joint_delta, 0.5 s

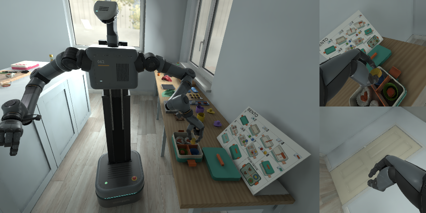R joints -36 55 6 115 -30 7 63, 488 -387 199, 66 -1 -75, 68 41 60, 0, tips 17 35 123, 24 58 125, 6 44 75, -13 40 66. L joints -9 75 -20 128 22 -83 111, 460 411 140, 10 -5 -99, -48 -88 0, 10, tips 17 -28 123, 25 -64 125, 6 -44 73, -13 -40 65. Torso joints 706. Base. Camera 1044 22 669, -85 25 -46, 25 97 8

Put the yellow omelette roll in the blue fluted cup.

R503505497499501502501501t500500500i500500500m500500500r500500500 L492503506500501505500499t500499500i500501500m500500501r500500500 B512500548
